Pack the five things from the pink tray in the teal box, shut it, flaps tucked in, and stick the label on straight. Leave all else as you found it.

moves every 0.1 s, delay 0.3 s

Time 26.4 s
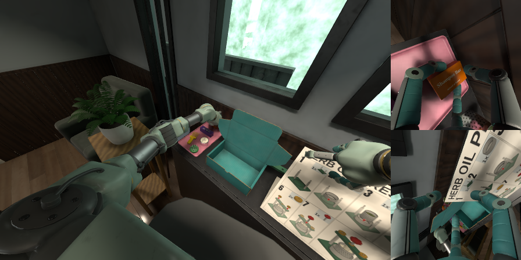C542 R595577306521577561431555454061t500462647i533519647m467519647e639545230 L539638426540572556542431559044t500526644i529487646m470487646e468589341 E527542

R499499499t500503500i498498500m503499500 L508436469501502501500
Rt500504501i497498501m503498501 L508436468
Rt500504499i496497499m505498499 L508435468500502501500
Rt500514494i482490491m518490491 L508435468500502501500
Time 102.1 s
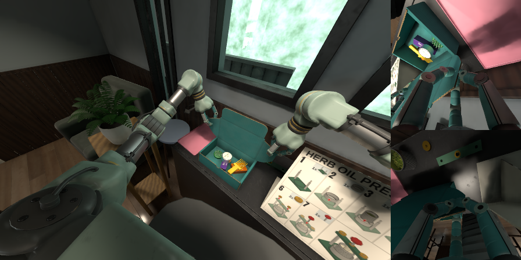C542 R578604333495599514495513401000t500495646i507503646m492506646e620559267 L522608386544589487446538575000t500506647i510495647m496496645e455584344 E527542

R487500495502523500500t500515491 L498499485500479494500e484522487
R487500496502523500500 L499499485500479494500
R487500497502522500500 L500500485500479494500
R487500498502522501500 L501500485500479493500
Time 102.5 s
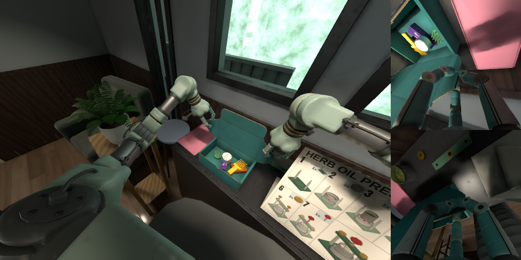C542 R575604331501599516470516406000t500495646i507503646m493507646e620555268 L519609383551586498431542560000t500506647i510496647m496497645e445591340 E527542

R488500499503522501500m518486487 L502500485500479493500
R488500500504522501500 L502500485500479492500
R488500500504522500500 L503501486501480492500e496522485
R489500501505522500500 L503501486502480491500
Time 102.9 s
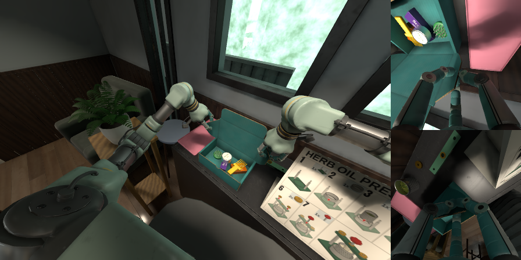C542 R572605330505598518447518417000t500495646i507504646m492507646e618552270 L519609379555583512422546542000t500506647i510496647m495497645e439598336 E527542

R488501502505522500500 L504501486502480491500
R488501502505522500500 L505501487503479491500
R489500503505522499500 L506501487503479491500
R489500503505522499500 L507501487504479492500
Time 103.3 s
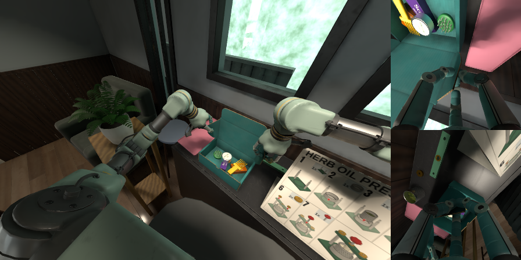C542 R568605331510597520428521434000t500495646i506504646m492506646e616548273 L519609375558577526418553523000t500506647i509495647m495497645e436604331 E527542

R490501504505521499500 L507501487504480492500e516525481
R490501504506521498500e484493513 L507501488505480491500
R490501503506520498500e482494514 L507502488505480491500
R489503501508519496500 L505503488507481490500
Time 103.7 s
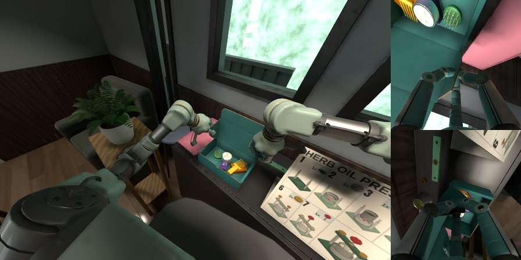C542 R565605331516596522414524456000t500495646i506504646m492506646e612544276 L521610372557571542420560506000t500506647i509495647m495497645e436611326 E527542

R488505498509517495500 L503505487508483489500
R487508494512512491500 L499509486510487487500
R486511490514507488500 L495512486513492486500
R486513487515501486500 L492514488515496485500
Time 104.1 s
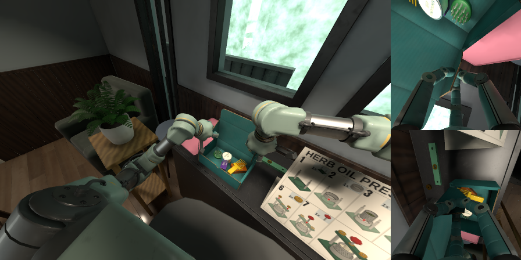C542 R562605333523594524407529479000t500495646i506504646m491506646e607541280 L522610369552562559427568492000t500506647i509495647m495497645e442620319 E527542

R488514487514497486500 L491515490517498485500i480512486
R490516487513495485500 L491516491517498485500
R491517487512494485500 L491516492518499485500
R492518486512493484500 L491517493518500485500
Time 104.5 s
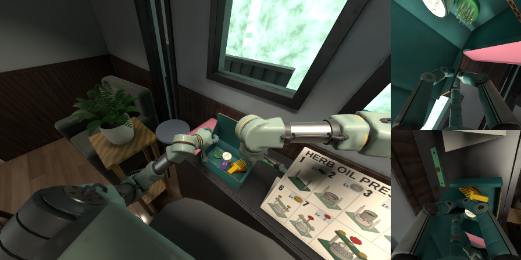C542 R558609330537586534409541494000t500495646i506504646m491505646e599537285 L521613366553546572440580493000t500506647i509495647m495497646e438629305 E527542

R493518487511493484500 L492517493517501486500
R495513491508494488500t500517490m518487488 L495512494512501490500
L498506496507501495500
hold
